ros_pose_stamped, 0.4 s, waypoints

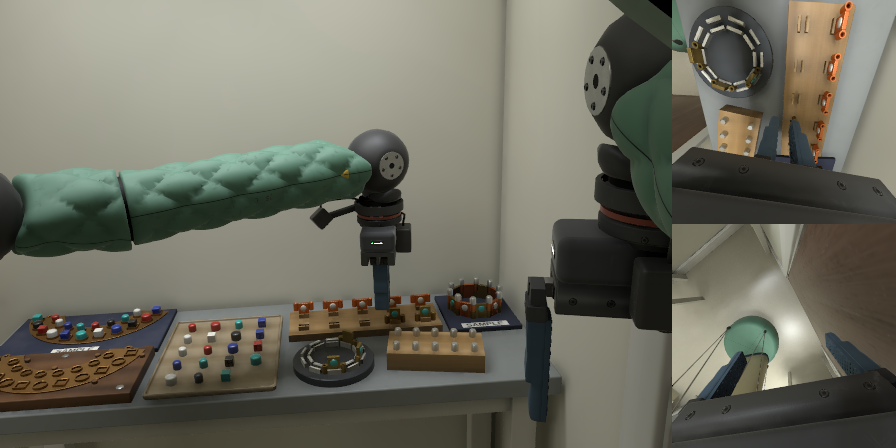R 354 -413 1017, 0 0 -100, 0 -100 0, 110. L 789 -160 882, 0 0 -100, 99 12 0, 16. Base. Camera -13 -324 1256, 92 26 -30, 26 -96 -6
right_pose: {position: {x: 0.3543, y: -0.4132, z: 1.0173}, orientation: {x: -1.000, y: 0.000, z: 0.001, w: 0.001}}
right_gripper: {position: 0.1100}
left_pose: {position: {x: 0.7888, y: -0.1599, z: 0.8819}, orientation: {x: 0.662, y: 0.749, z: -0.002, w: 0.000}}
left_gripper: {position: 0.0156}
base: {forward: 0.0000, left: 0.0000, turn_left: 0.000}

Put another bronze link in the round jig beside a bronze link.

right_pose: {position: {x: 0.3539, y: -0.4123, z: 1.0178}, orientation: {x: -1.000, y: 0.000, z: 0.001, w: 0.001}}
left_pose: {position: {x: 0.8103, y: -0.1748, z: 0.8768}, orientation: {x: 0.594, y: 0.804, z: 0.002, w: -0.001}}
base: {forward: 0.0001, left: 0.0000, turn_left: 0.000}
